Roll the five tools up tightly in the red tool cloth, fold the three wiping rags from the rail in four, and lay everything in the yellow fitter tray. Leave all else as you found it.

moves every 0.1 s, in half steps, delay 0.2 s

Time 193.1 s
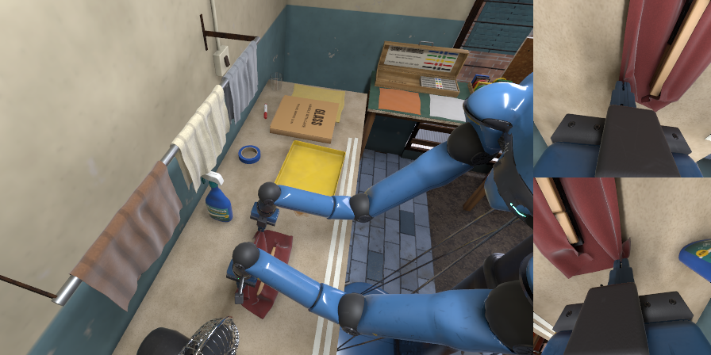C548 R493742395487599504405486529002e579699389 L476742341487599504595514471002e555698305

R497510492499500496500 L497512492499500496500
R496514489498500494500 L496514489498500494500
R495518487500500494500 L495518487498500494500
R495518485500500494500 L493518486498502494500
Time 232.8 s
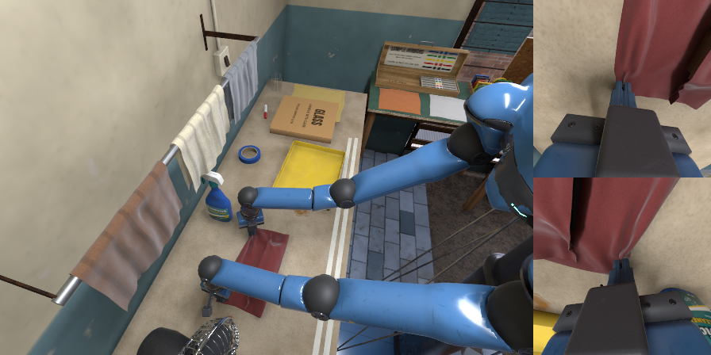C548 R483753397500600500403500477003e562682391 L459753333500600500593500464003e532675307

R507508502 L508508497
hold
R504510501
hold
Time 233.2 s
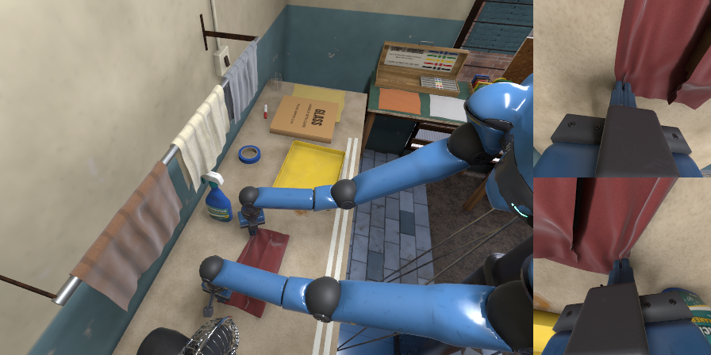C548 R484753397500600500403500477003e563684391 L460753333500600500593500464003e533677307

hold
hold
R503506501500502500500 L504506499500498500500
R503504501501504502500 L504502499
R504500501501506502500 L504498499501500502500
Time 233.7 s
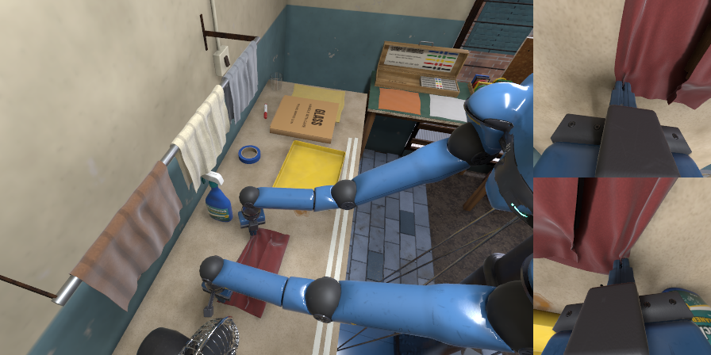C548 R484753397499600500402499478003e563684391 L460753333499600500593501464003e534678307

R504494501501510504500 L501492497501498504500
R503488501502512506500 L501486497502498506500
R503484501502512506500 L504484499502498506500
R504482501503516508500 L508482497503496508500
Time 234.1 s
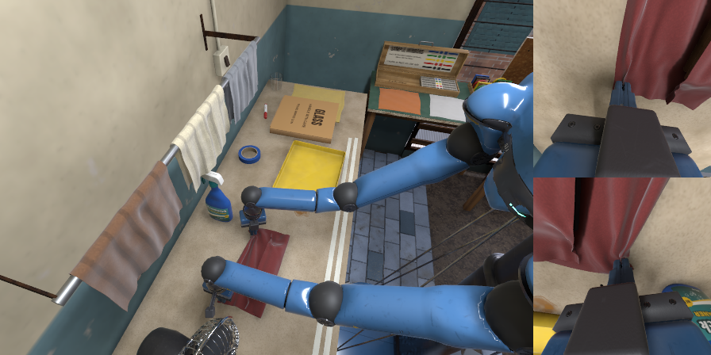C548 R484751398496600501401497485003e566688391 L460751333497600501594503465003e537682306

R505478502501522510500 L509478497504496511500
R507476502500528513500 L515476495505496513500
R511472502501530515500 L517472494505496513500
R511472502501530516500 L519472493505496513500
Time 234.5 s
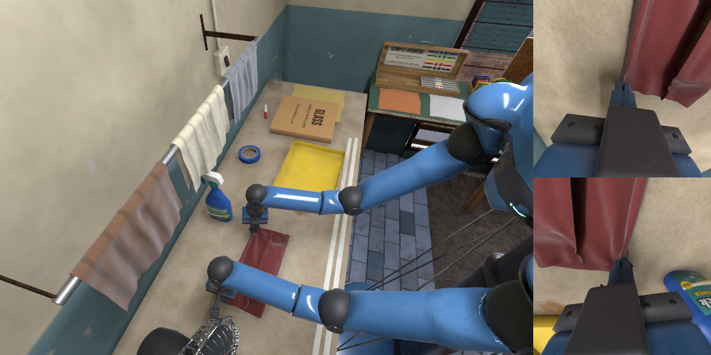C548 R485747398489599503401489501003e572693390 L463746332489599504594512468003e545691303

R509474501500530517500 L519474493505496513500
R508480499500522513500 L513480495504498511500
R504486501500514506500 L508488497503498508500
R503494501499508503500 L504494499
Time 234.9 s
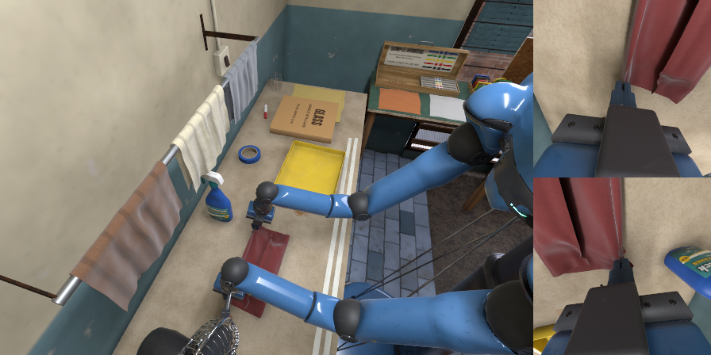C548 R488741398478597506405477521002e579698389 L466741331479597507593522471003e553698300

hold
hold
R501500502
hold
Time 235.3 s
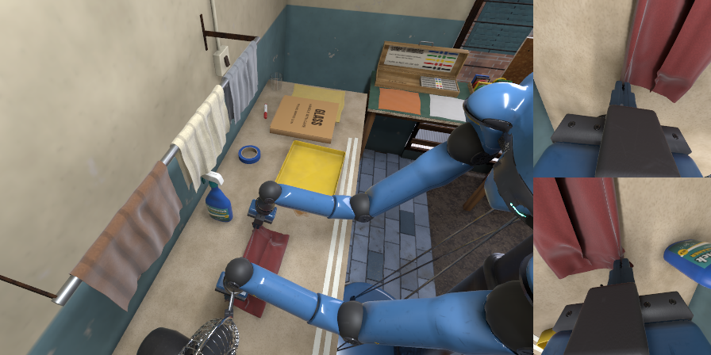C548 R488740398477597507406476525002e580699389 L467740331478597507593523472003e554699300

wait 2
R504496501501500504500 L504496499499500504500
R508490499502502506500 L509490497500500506500
R516482497503502509500 L517482494503500509500
R522476497505502513500 L523478492505500513500
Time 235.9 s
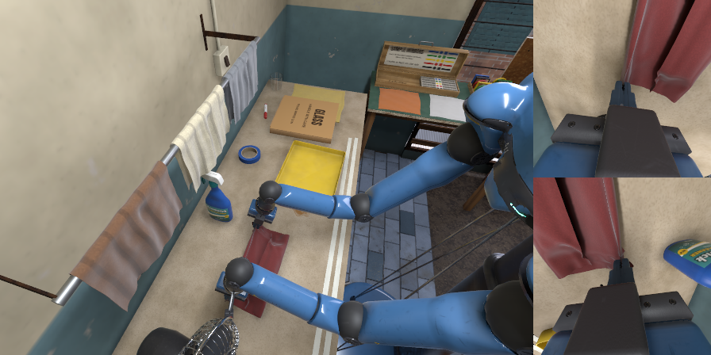C548 R488740398476597507407475525002e581700389 L467739331476597507593525472003e556700299

R528476495503504516500 L526476489503500516500
R530476494504504518500 L528476488504500518500
R528482495506502517500 L528482490504500518500
R526488495505502515500 L526488491503500516500
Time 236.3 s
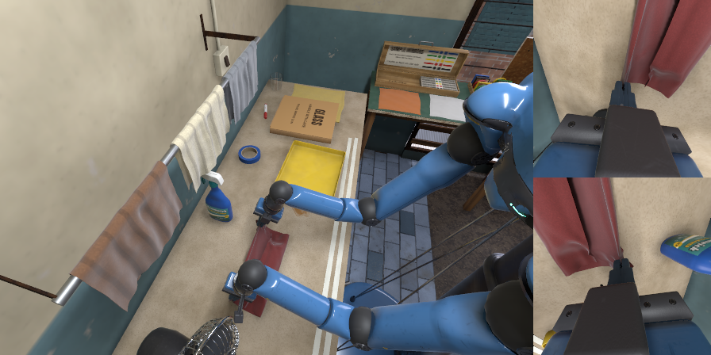C548 R493735397466593510410464526002e591706388 L472734329466593510589536473003e565706296

R525496493505502513500 L525494491505502513500
R527500493505500513500 L526498491505502513500
R526500491505500515500 L526500491505500513500
R527500493505500515500 L527502493505500515500
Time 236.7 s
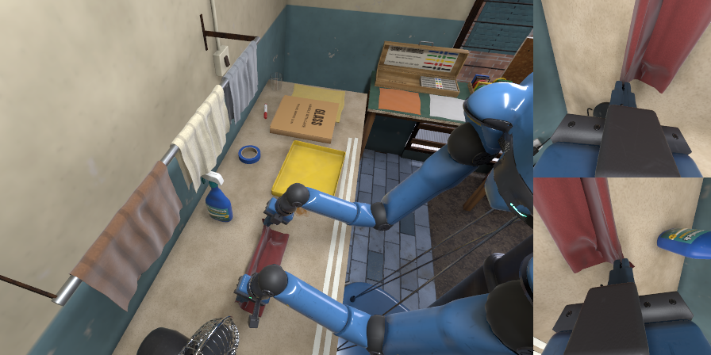C548 R499733396455588514415453526002e602710386 L478732327455588514584547474003e576711292

R527502493503500514500 L529502492505500515500
R527502493503500514500 L528502490503500514500
R525502493504500511500 L523502492502500512500
R523504492503500509500 L521502493503500509500
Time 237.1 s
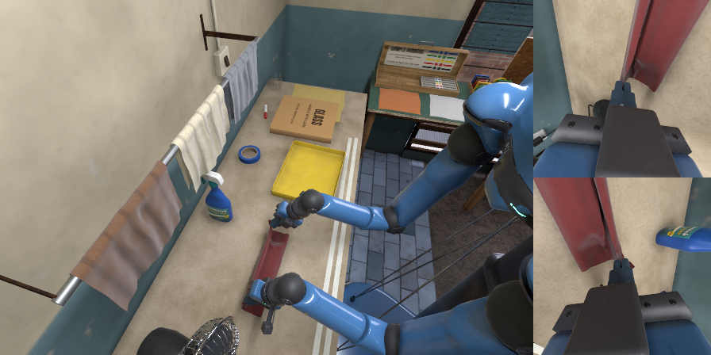C548 R505733394446582517421443524002e613714385 L484732325446582517578557475003e587714288

R521506493503500509500 L521506493503500509500
R520510495503500509500 L521510493503500509500
R520514495503500509500 L521514493503500509500
R520518495503500508500 L519520493503500508500
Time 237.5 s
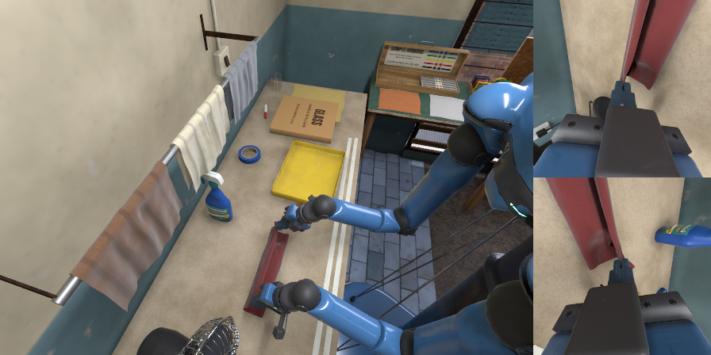C548 R510734392439577519426437523002e622715385 L489734323439577519574563477003e596715285

R519520493503500508500 L517522494503500508500
R515520495503500508500 L515520495503500508500
R511516496 L511514496
R508510497501500502500 L508510497499500503500
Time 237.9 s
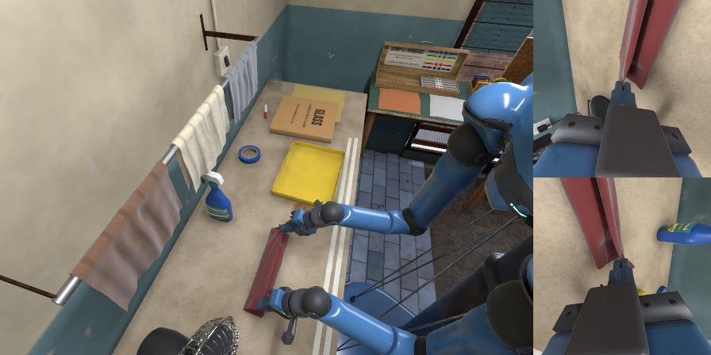C548 R514738391435573521430432521002e631716386 L493738322435573520570568478003e604716282

hold
R501502502
L500500500
hold
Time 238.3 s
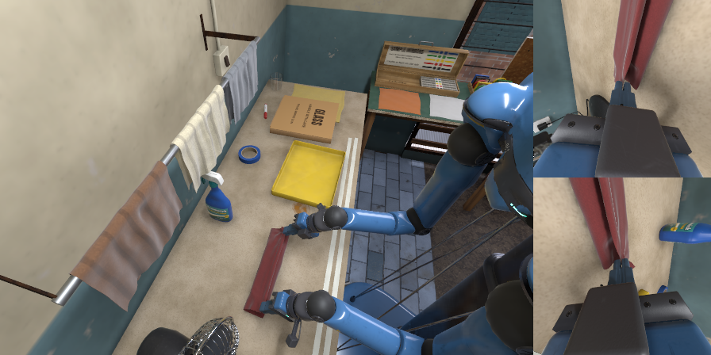C548 R516740391434572521431430521002e632716386 L494740321433572520568569478003e606716281

hold
R502500499 L502500499503498501500
R504502499501500502500 L504504499
R508504497 L508506499501500502500
R509506495501500504500 L510506499501500504500
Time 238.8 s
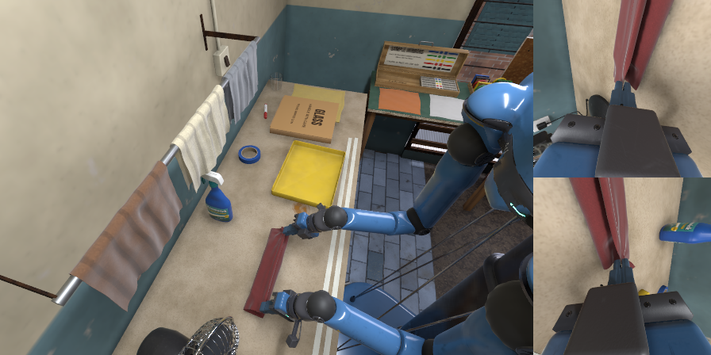C548 R516740391433572521432430521002e633716386 L495740321433571520568570479003e607716281

R511508494 L512508498
R511510494499500504500 L512510498501500502500
R509510497 L510510499501500502500
R509510497 L510512499501500502500
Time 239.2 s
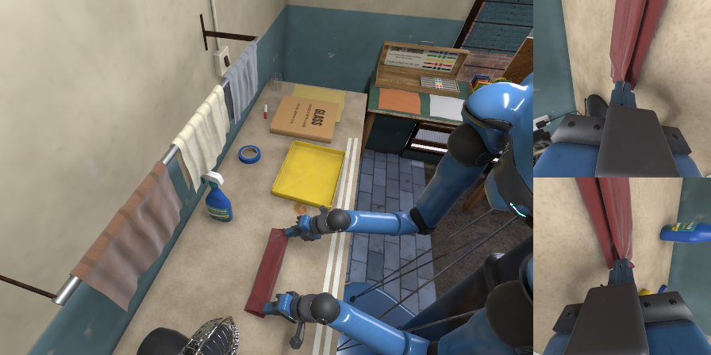C548 R518742390432570521433429520002e635716386 L497742321432570521567571480003e609715280

R509510497 L510512499
R508512497 L508512497
R507512495 L506512498
R507512495 L508512497
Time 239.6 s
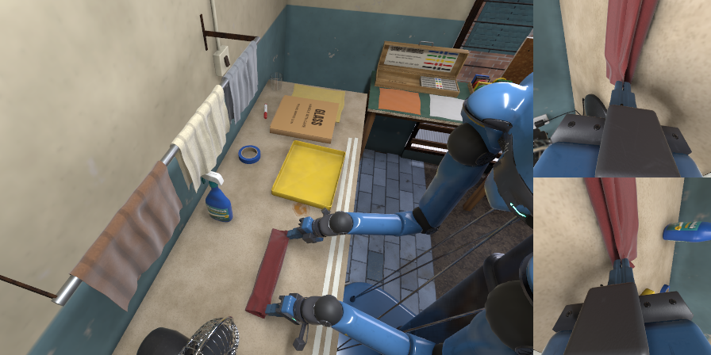C548 R520745389431569521434428521002e639715387 L499745321431569521566572480003e613715278

R506512498 L508512497
R506512498 L506510498
R506508498 L504506499
R504504499 L502504499
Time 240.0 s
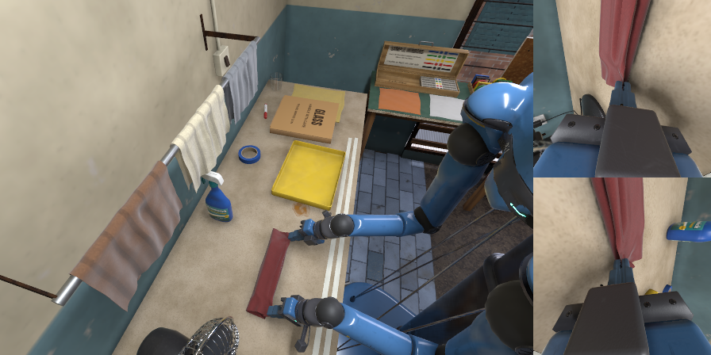C548 R521747388431569521434428521002e640715387 L500747320431569521566572480003e614715277

hold
hold
L500500500
hold
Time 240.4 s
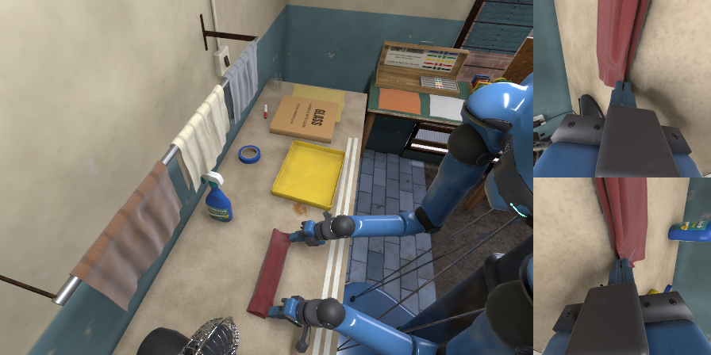C548 R522748388431569521434428521002e641715387 L501748320431569521566572480003e615715277

hold
R498496501 L500494500
R496490501 L498488501
R494484502499498498500 L494484502499500498500
R494480500499498496500 L494480502499500496500
R492478501501500496500 L492476503499500496500
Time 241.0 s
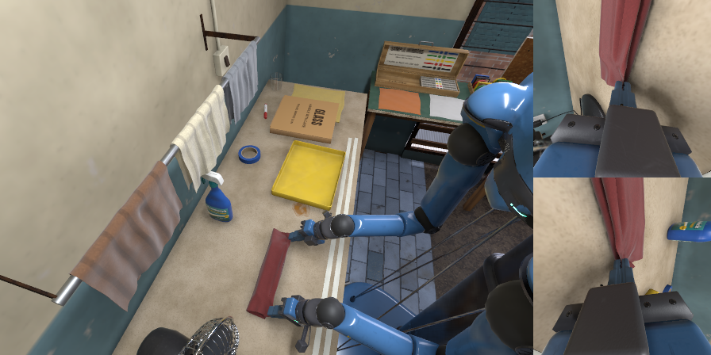C548 R521746388431570521433428520002e640715387 L500746320432570521567572480003e614715278

R488476502501500496500 L491476503499500496500
R486476503498500494500 L487476505498500494500
R485478505497500492500 L485478505497500492500
R479478507496500489500 L479476507497500491500
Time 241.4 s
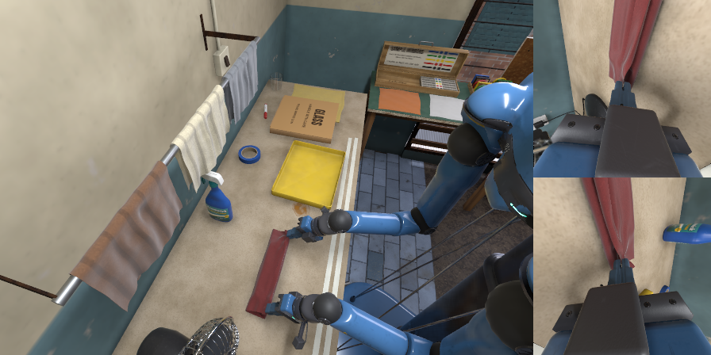C548 R519741389434572520431431521002e635716386 L498741321434572520569569479003e609715280

R477478508495500487500 L477476506495500487500
R474478509497500486500 L473478507497500484500
R471480508497500484500 L472480510497500484500
R471486508495500485500 L472484510495500485500
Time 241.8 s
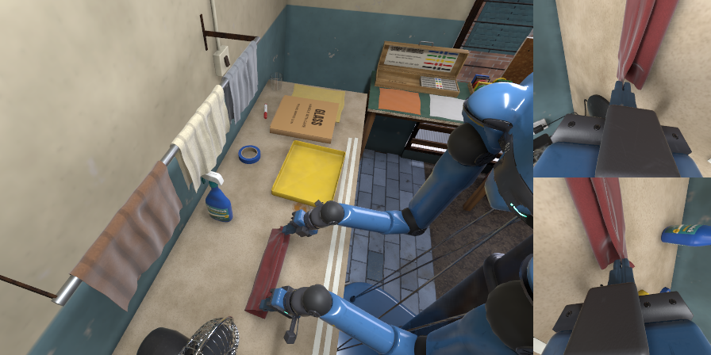C548 R514736391441579518425438522002e624715385 L493736323441579518575562477003e598715284

R471490508495500485500 L471490508495500485500
R471496508494500483500 L471496508495500485500
R470500511496500482500 L469500509494500483500
R468504511496500482500 L468504511494500483500
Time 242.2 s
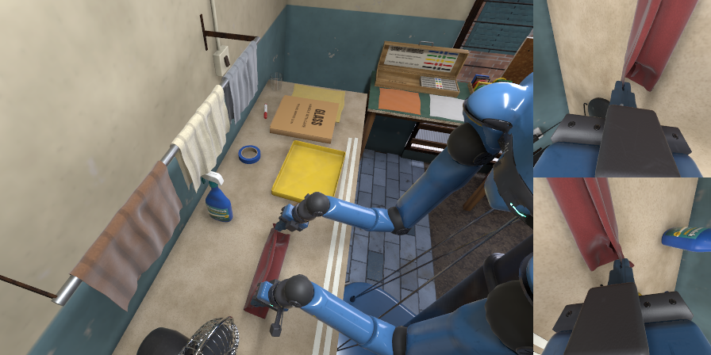C548 R507734392451586514418449525002e610713385 L487734325451586515582552475003e585713289

R467506509494500483500 L466506512496500482500
R468506511494502483500 L466508512495500480500
R468508511496502482500 L467508509493500481500
R470508511496500482500 L470508511494500483500
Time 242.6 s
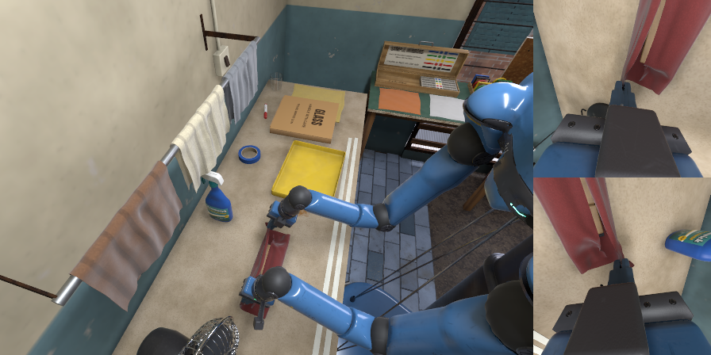C548 R500735395463592511412462527002e596708387 L479735327463592511588538473003e571709294

R472510510494500483500 L472508510495500485500
R475512507495500485500 L475510509497500484500
R477516506495500487500 L475514507497500484500
R479520505495500487500 L477520506495500487500
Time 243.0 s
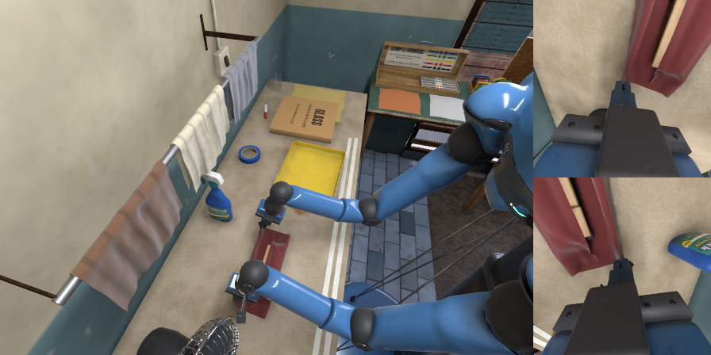C548 R493738397476597508407475528002e584702388 L472738329476597508593525472003e559702298

R481522507495500487500 L479524507495500487500
R481522507495500487500 L479524507495500487500
R481524507495500487500 L479524505496500489500
R483522506496500489500 L482524504497500491500
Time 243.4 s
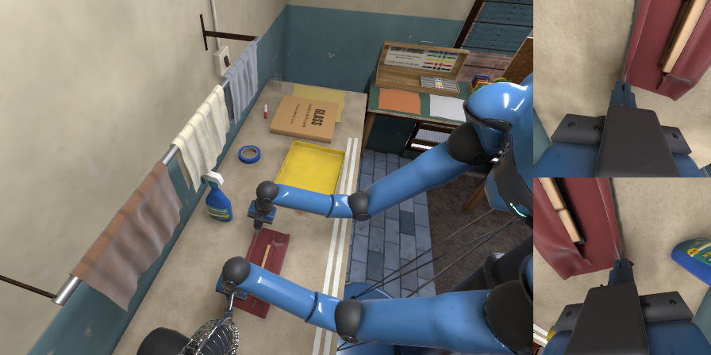C548 R488743398486599504405486529002e576696390 L467743331487599504595514471003e550695301

R484520503499500490500 L485520505497500491500
R486516503499500492500 L485516505497500491500
R489514504498500494500 L485516505499500492500
R489514504498500494500 L487514505500500494500
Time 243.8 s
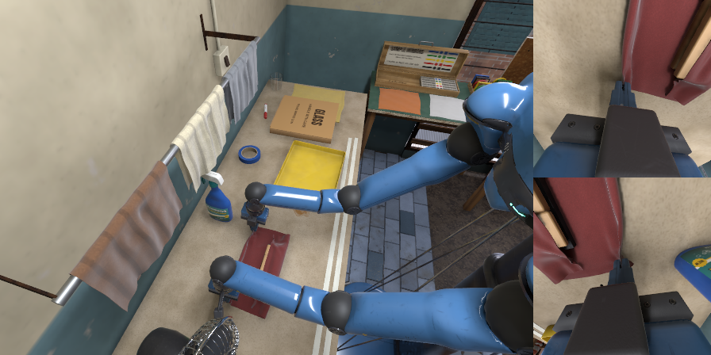C548 R485748399495600502404494529002e568689391 L463748332495600501596506471003e542688304

R489512504498500494500 L487512505498500494500
R492508503498500494500 L491510503
R496506501 L494506502499500498500
R498502501 L498502501499500498500
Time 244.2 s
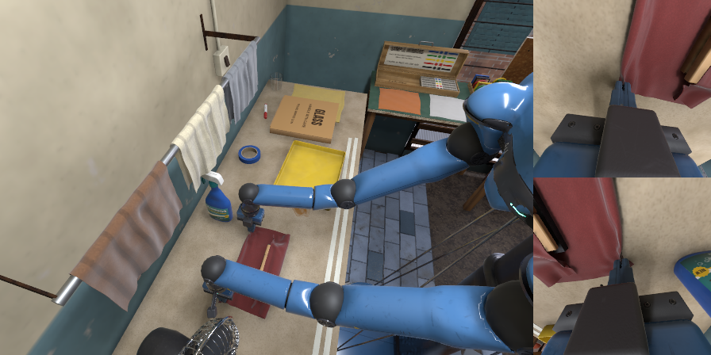C548 R482751400500600501404499529002e562682392 L461751333499600501596501471003e536680306

hold
hold
hold
hold
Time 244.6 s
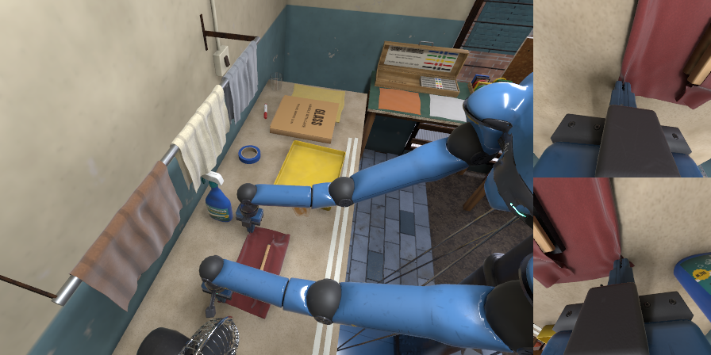C548 R482751400500600501404500529002e561681393 L460751333500600500596500471003e534678306

R500498500500500500506 L500498500500500500506
R500500500 L500500500
R500500500 L500500500
hold
L500498500500500500497
hold
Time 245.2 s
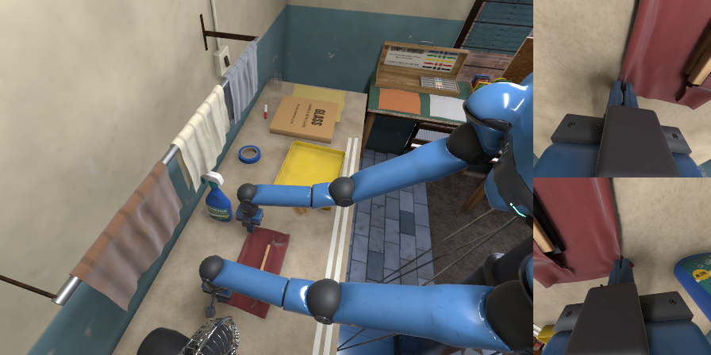C548 R482751400500600501404500529007e561681393 L460751333500600500596500471008e534678307

hold
L500500500500500500509
hold
hold
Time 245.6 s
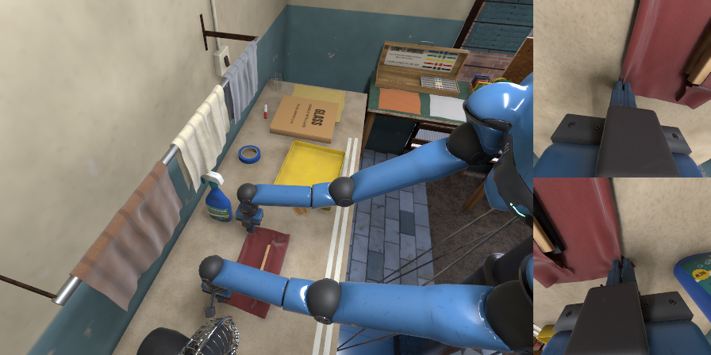C548 R482751400500600501404500529006e561681393 L460751333500600500596500471003e534678307

hold
hold
hold
hold
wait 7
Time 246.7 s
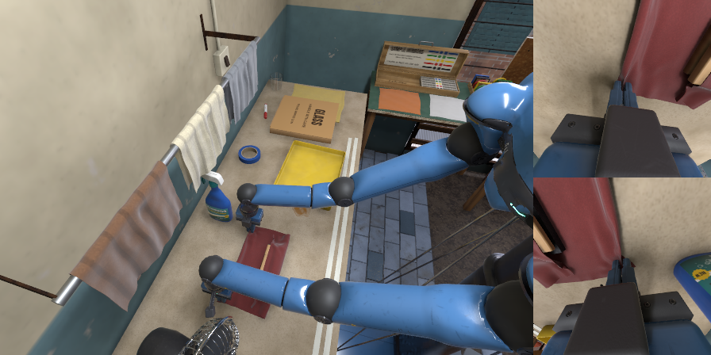C548 R482751400500600501404500529006e561681393 L460751333500600500596500471007e534678307

hold
hold
hold
hold
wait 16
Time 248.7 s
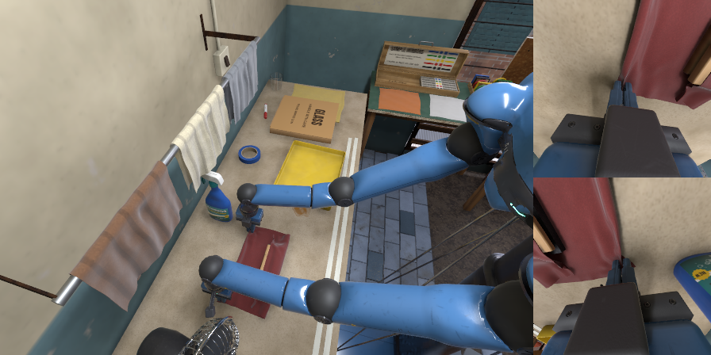C548 R482751400500600501404500529006e561681393 L460751333500600500596500471007e534678307

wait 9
R500500500500500500506 L502500499500500500507
hold
hold
hold
hold
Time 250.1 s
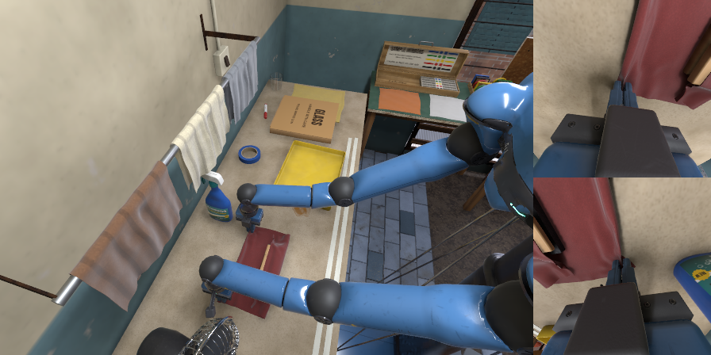C548 R482752400500600501404500529006e561681393 L460752333500600500596500471007e534678307

hold
hold
hold
hold
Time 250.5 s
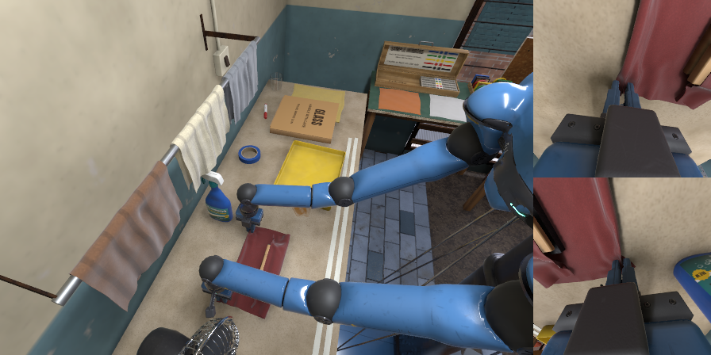C548 R482752400500600501404500529012e561681393 L460752333500600500596500471014e534678307

hold
hold
hold
hold
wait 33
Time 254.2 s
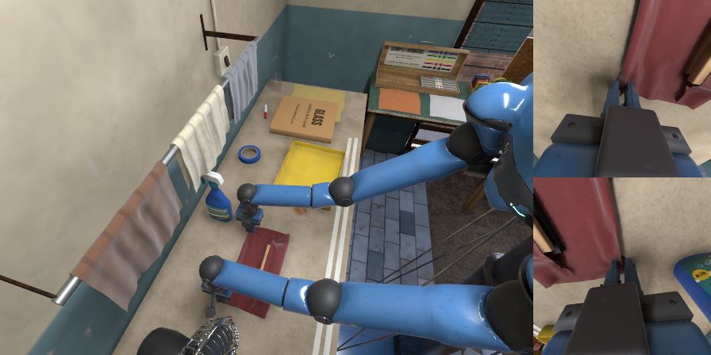C548 R482752400500600501404500529012e561681393 L460751333500600500596500471014e534678307

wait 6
R500492500 L500494500
R500486500 L500486500
R502480499 L500480500
R503474497 L502476499
R501474497 L502478499
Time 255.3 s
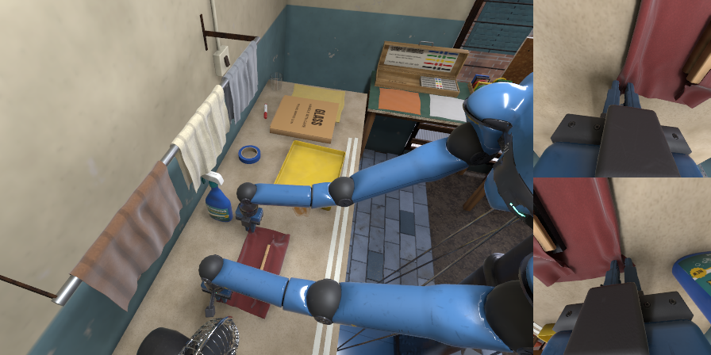C548 R482750400500600501404500529012e561682393 L460750333500600500596500471014e535679306

R501478497500500500510 L502482499500500500503
R504484492 L504486499
R507490483500500500519 L506488498500500500504
R513492470 L508490499
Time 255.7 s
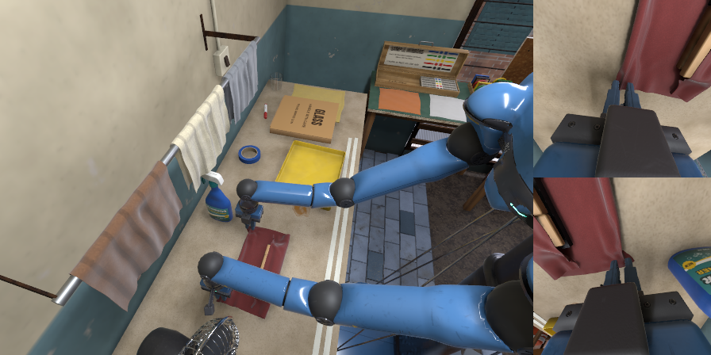C548 R482744400499600501404499529012e562683392 L460745333500600500596500471014e536680306

R517490458500500500516 L512492498500500500506
R522490448 L515492495
R525492443500500500509 L517492494500500500506
R529494437 L520494495
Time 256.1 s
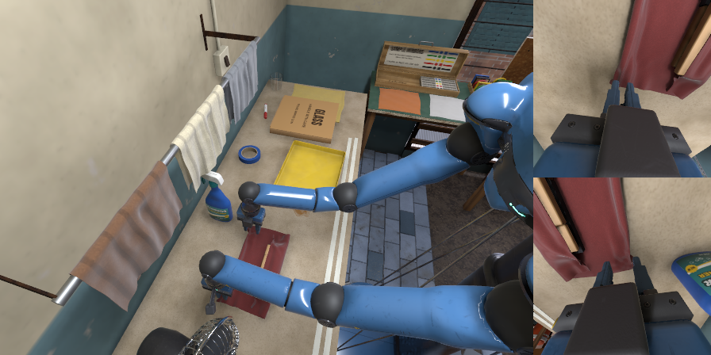C548 R485742392499600501404499529041e566687388 L462743333500600500596500471020e538684305

R530494433499500498510 L520496495
R529492431 L520494495
R529494431500500500509 L520494495500500500505
R528496435 L517496494
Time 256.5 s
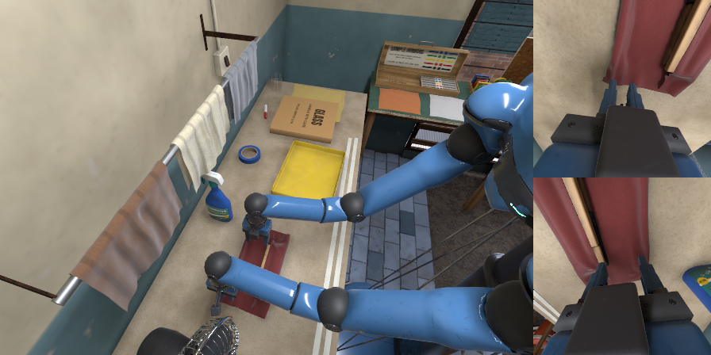C548 R491741378500600501404500529060e571692381 L466742331499600500596501471022e542688304

R526496440499500498509 L515496495
R523496445 L515496495
R520498453498500501510 L514498497499500498504
R513498466 L508498499
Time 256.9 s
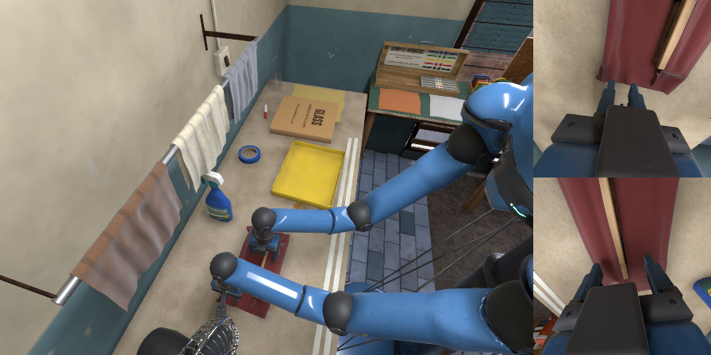C548 R497740364500600501404500529078e575695376 L470741330499600500596501471027e546692303

R509498478 L506498500
R508506487
R504516494
R503526497
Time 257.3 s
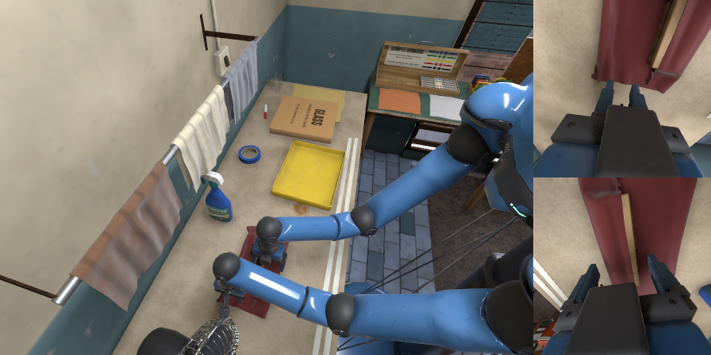C548 R500740357499600500404499529088e577696374 L472741330500600500596500471031e546692303

R503534497
R501536497
R501534497
R501526497
